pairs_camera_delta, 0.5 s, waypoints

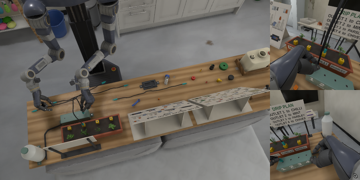R -531 108 1315, 68 47 57, -28 87 -40, 7, tips 15 32 125, 16 62 125, 6 44 74, -10 40 66, -22 39 60. L -338 130 1348, -40 85 35, -81 -51 30, 0, tips 17 -37 126, 18 -53 126, 6 -45 63, -10 -43 56, -22 -42 51. Base. Camera 2206, 1 -42 -91

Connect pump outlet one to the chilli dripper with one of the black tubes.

R: position x=+0 y=+0 z=+0 thumb thumb_x=+0 thumb_y=+0 thumb_z=+0 index index_x=+0 index_y=+0 index_z=+0 middle middle_x=+0 middle_y=+0 middle_z=-1 ring ring_x=+0 ring_y=+0 ring_z=+0 little little_x=+0 little_y=+0 little_z=+0 | L: position x=+4 y=+5 z=+9 rotation rx=+0.0 ry=-0.1 rz=+0.0 thumb thumb_x=+0 thumb_y=-15 thumb_z=-5 index index_x=+1 index_y=+14 index_z=-5 middle middle_x=+0 middle_y=+0 middle_z=+0 ring ring_x=+0 ring_y=+0 ring_z=+0 little little_x=+1 little_y=+0 little_z=+0
